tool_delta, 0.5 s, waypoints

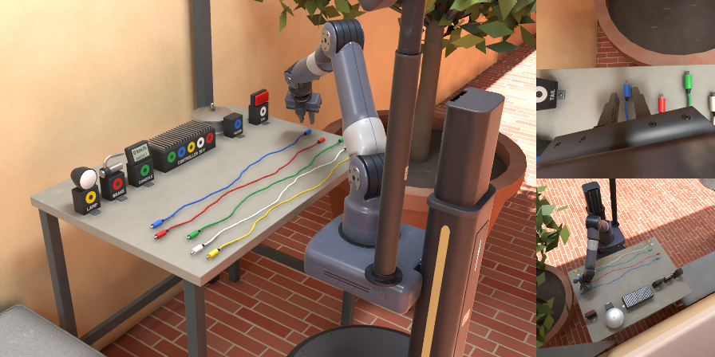R 138 824 2007, 18 86 48, 94 0 -35, 26. Base. Camera 886, 0 46 89, 100 -1 0

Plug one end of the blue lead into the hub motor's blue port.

R488497530485500526500 B500500500
